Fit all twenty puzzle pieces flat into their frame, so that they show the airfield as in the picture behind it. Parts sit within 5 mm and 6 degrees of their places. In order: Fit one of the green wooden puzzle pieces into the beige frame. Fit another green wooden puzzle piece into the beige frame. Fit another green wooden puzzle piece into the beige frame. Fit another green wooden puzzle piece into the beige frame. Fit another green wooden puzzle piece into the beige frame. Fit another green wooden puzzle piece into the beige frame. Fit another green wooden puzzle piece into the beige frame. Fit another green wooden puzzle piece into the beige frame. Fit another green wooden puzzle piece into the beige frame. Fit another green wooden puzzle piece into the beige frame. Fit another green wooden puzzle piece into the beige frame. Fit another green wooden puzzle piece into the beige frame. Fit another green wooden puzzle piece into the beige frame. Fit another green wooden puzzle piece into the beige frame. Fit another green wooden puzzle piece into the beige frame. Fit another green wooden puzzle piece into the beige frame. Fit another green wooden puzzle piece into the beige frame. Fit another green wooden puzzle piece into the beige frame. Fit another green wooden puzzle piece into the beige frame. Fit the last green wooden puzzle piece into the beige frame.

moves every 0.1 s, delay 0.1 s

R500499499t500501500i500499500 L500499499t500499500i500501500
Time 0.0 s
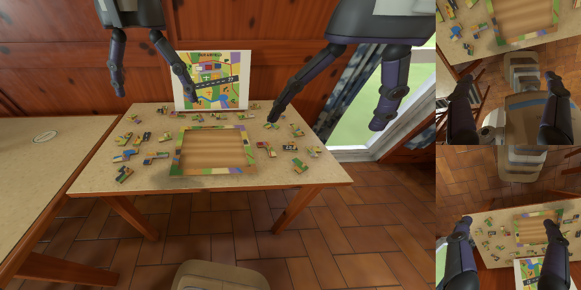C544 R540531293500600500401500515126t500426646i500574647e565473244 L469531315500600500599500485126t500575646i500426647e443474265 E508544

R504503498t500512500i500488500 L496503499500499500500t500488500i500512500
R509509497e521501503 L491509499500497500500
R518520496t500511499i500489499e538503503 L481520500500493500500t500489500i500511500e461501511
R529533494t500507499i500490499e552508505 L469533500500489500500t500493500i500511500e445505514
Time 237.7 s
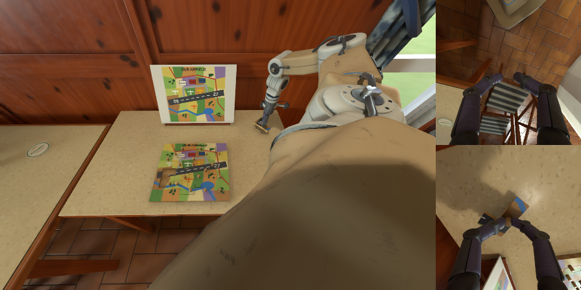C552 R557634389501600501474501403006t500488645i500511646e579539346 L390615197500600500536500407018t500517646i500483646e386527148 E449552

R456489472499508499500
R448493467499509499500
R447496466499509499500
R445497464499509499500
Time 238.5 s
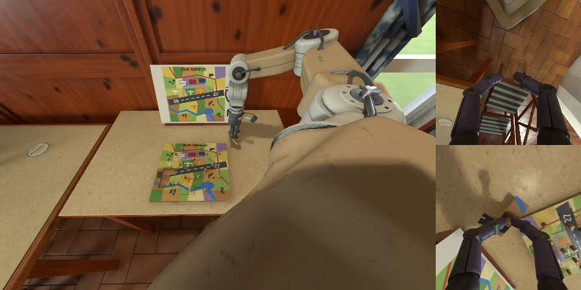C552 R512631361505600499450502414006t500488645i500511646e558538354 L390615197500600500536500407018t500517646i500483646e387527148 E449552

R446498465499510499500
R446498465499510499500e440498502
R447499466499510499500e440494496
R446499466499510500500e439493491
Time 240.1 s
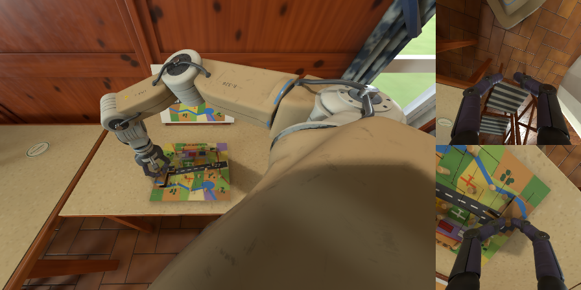C552 R442638318508599492418502442006t500488645i500511646e485543326 L391615197500600500536500407018t500517646i500483646e388527148 E449552

R502502500
R502499500
hold
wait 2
R503498500
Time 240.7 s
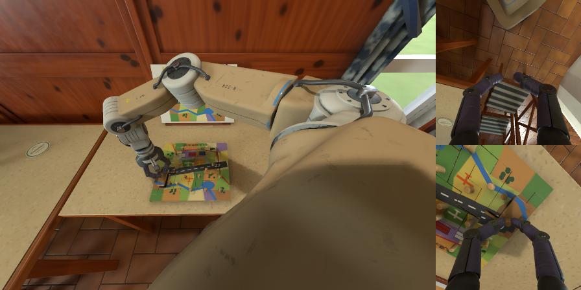C552 R442638318508599492418502442006t500488645i500511646e485544326 L391615197500600500536500407018t500517646i500483646e388527148 E449552

R504499501
hold
hold
hold
R502500499501500501500
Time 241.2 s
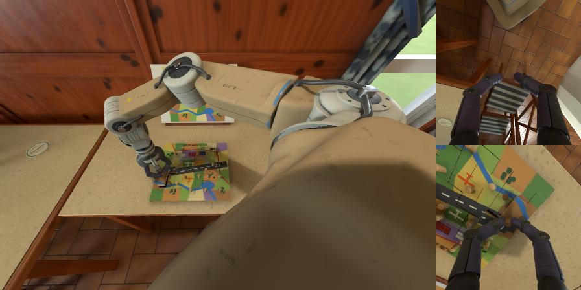C552 R443639318508599492418502442006t500488645i500511646e485544327 L391615197500600500536500407018t500517646i500483646e388527148 E449552

R502503499
R502505500500500501500
R502505500
R501502501
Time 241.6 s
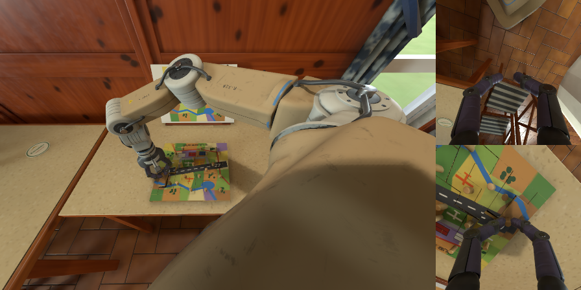C552 R443641318507600493418501442006t500488645i500511646e486545327 L391615197500600500536500407018t500517646i500483646e388527148 E449552

R500500501501500501500
R501500501502500502500
R503501499503500503500
R504502498505500505500
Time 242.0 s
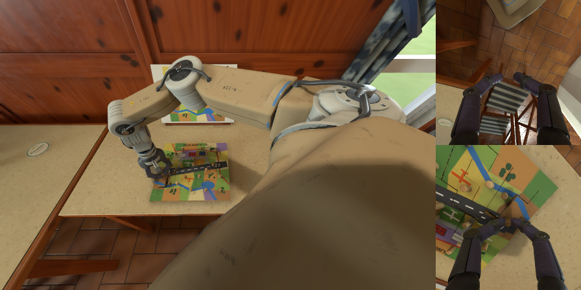C552 R442641319505600495418501442006t500488645i500511646e486545328 L391615197500600500536500407018t500517646i500483646e388527148 E449552

R504503498506500506500
R503502498504500504500
R502502499
R502502500
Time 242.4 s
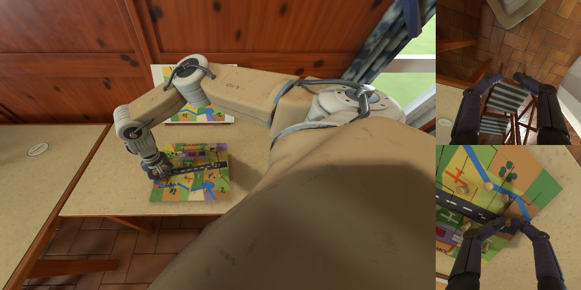C552 R443643318499600501418500442006t500488645i500511646e488546330 L391615197500600500536500407018t500517646i500483646e387527148 E449552

R502501500
R502500500
hold
hold
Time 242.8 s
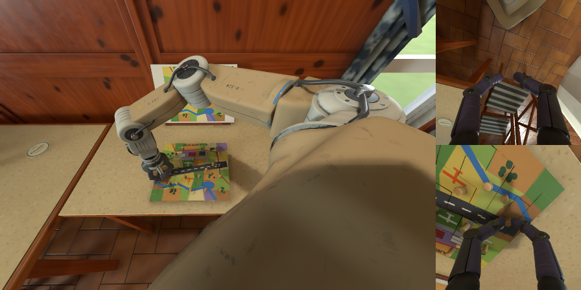C552 R443644318499600501418500442007t500487645i500511646e488547330 L391615197500600500536500407018t500517646i500483646e388527148 E449552

Rt500507497i500489495
Rt500502499i500496499
Rt500499500i500501500
Rt500497500i500503500
Rt500497500i500503500
hold
Rt500499500i500503500
hold
Rt500499500
hold
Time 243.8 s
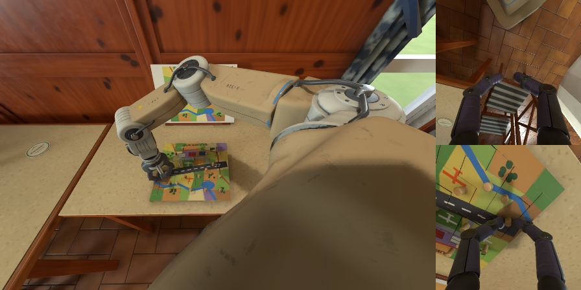C552 R443644318499600501418500442016t500483645i500516646e488547330 L391615197500600500536500407018t500517646i500483646e388527148 E449552

R501497500i500501500
R501487500
R503474500
R509457503e507470511
R517447508e514459517
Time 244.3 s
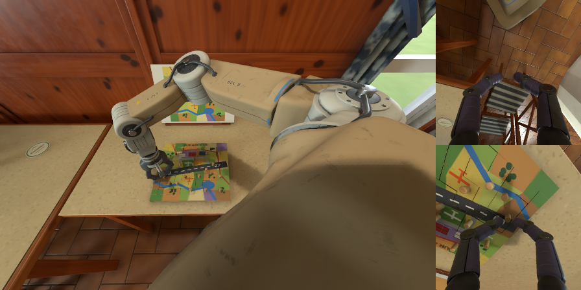C552 R443637318498600502418500442017t500483645i500517646e491540333 L391615197500600500536500407018t500517646i500483646e388527148 E449552

R532454515e527461525
R547470522499500499500e540474531
R554482527e546485530
R556489528e550490527
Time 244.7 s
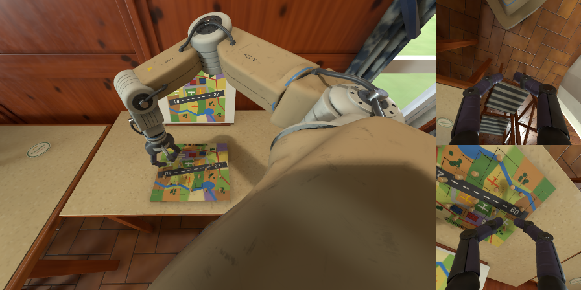C552 R461620327498600502418499442017t500483645i500517646e507528346 L391616197500600500536500407018t500517646i500483646e387528148 E449552

R555491527499500498500
R556493527
R557495527
R555496527
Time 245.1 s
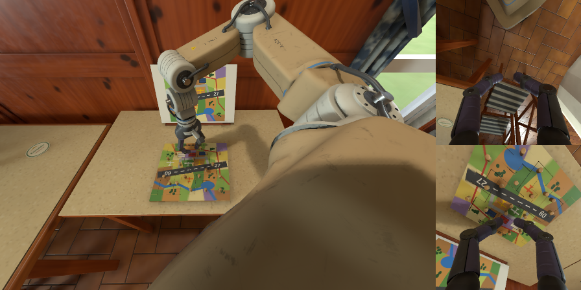C552 R484617339499600501418499442017t500483645i500517646e531526354 L390615197500600500536500407018t500517646i500483646e387527147 E449552

R548496524
R542496520
R530497514
R518498508500500499500
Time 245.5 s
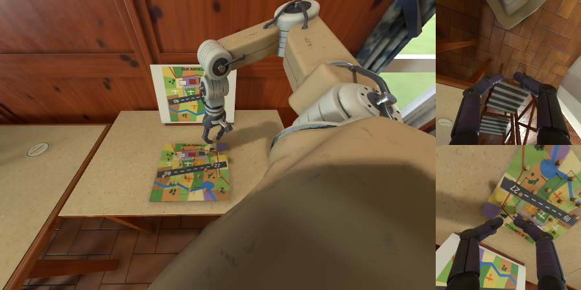C552 R501616347499600500418499442017t500483645i500517646e551527355 L390615197500600500536500407018t500517646i500483646e387527147 E449552

R508498503
R503499500500500499500
R501499499
hold
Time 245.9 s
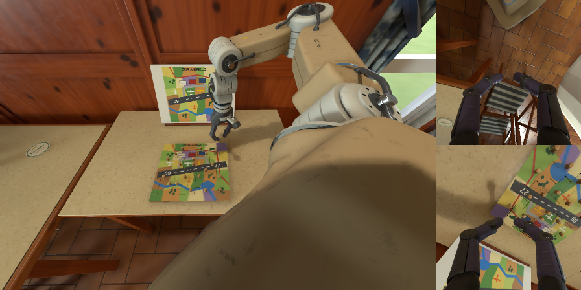C552 R504616348500600500418500442017t500483645i500517646e553528355 L390615197500600500536500407018t500517646i500483646e387527148 E449552

hold
hold
R500499499
R499499499
hold
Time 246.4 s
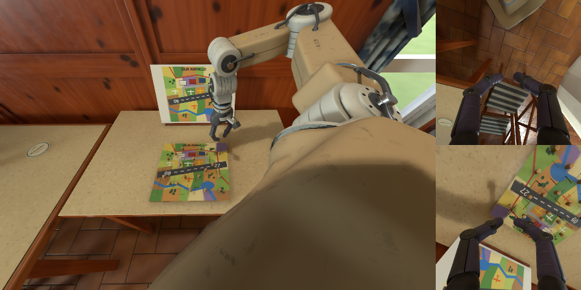C552 R504616348500600500418500442017t500483645i500517646e552528355 L390615197500600500536500407018t500517646i500483646e387527148 E449552

hold
hold
hold
hold
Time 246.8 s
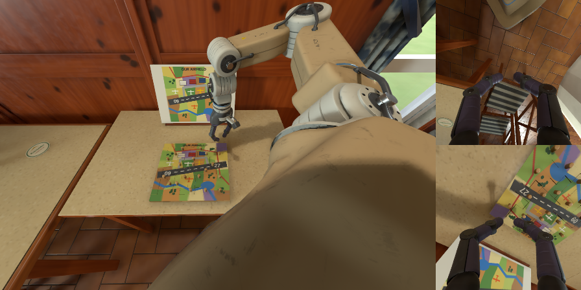C552 R503616348500600500418500442017t500483645i500517646e552527355 L390615197500600500536500407018t500517646i500483646e387527148 E449552

hold
hold
hold
hold
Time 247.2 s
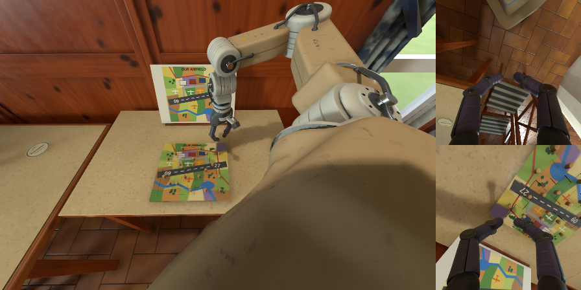C552 R503616348500600500418500442017t500483645i500517646e552528355 L390615197500600500536500407018t500517646i500483646e387527148 E449552

done
